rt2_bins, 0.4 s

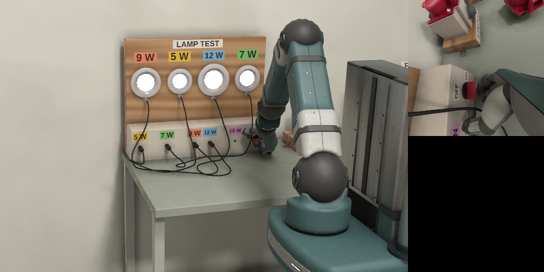R -47 -655 820, 35 -84 -42, -67 9 -74, 20, tips 17 23 107, 17 72 108, 7 43 74. Base. Camera 704 1172 1444, -30 -91 -29, -95 30 2

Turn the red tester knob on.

0 130 152 132 128 128 128 175 128 127 128 128 126 128 128 128 128 128 128 128
